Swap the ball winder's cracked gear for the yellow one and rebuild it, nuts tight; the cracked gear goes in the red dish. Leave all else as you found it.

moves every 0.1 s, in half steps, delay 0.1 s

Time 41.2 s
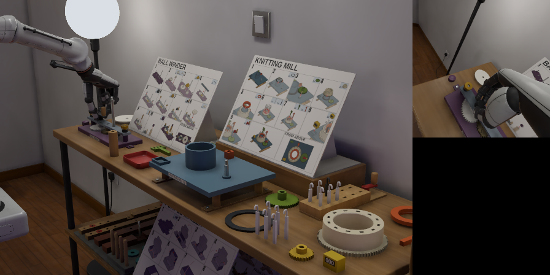C517 R397639787500600500548500587012t522550674i532585676m508583675r486557589l470557580e332546671

Rt504535485i498485494m499485493r500501496l501501497
Rt504535485i498485495l500501497
Rt504536485m500485493r500501496l500501497
Rr499501496l500501497
Rl500501497
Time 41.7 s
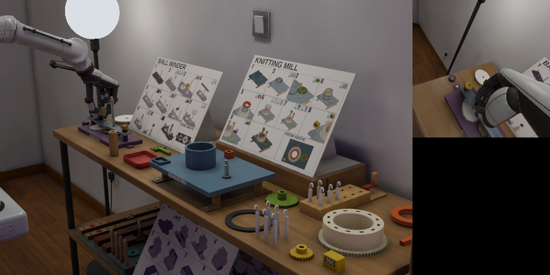C517 R397639787500600500548500588010t522551674i534583676m508583676r486558583l470558575e332546671

Ri497485494m499484493r499501497l500501497
hold
R501492502r500502498
R502488501
R502482501
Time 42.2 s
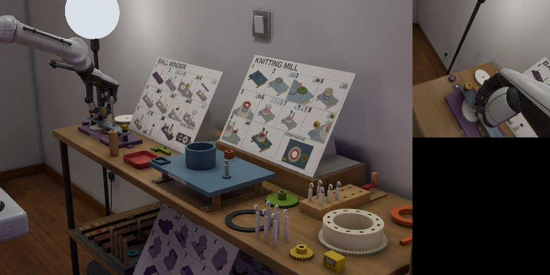C517 R397639787500600500548500588010t522552674i533583676m508582676r486560580l469559573e332546671

R502476501
R500474500
R500476500
R498472501500498500500
R492474500
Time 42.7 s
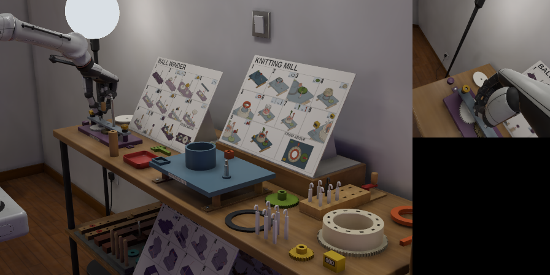C517 R397633787500600500548500588010t523552674i533584676m508583676r486560580l469559572e331546670

R471482508500494500500
R446492514500488500500
R423500520500482500500
R414502525500476500500
R426508524501470502500
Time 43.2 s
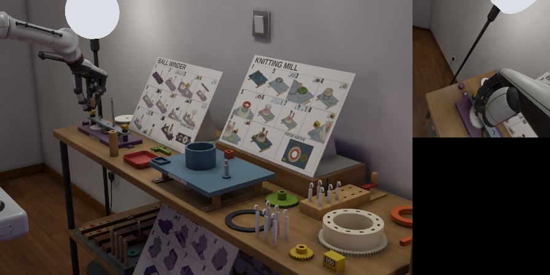C517 R381631792501600500536500593010t523553674i533584676m508583676r486560580l469559572e329545668

R447514519501466502500
R461520517501464504500
R469520515501462504500
R473518514503464503500
R473518514503466503500
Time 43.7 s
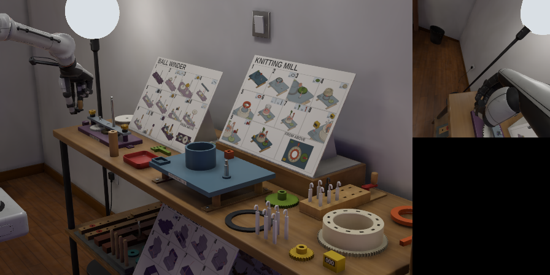C517 R369636798501600500502500600010t523553674i533584676m508583676r486560580l469559572e331546673

R478524511501472502500t502534485i497483494m500483492r500501499
R483536507501478502500
R490552503501488502500
R498560499501496502500
R501548498
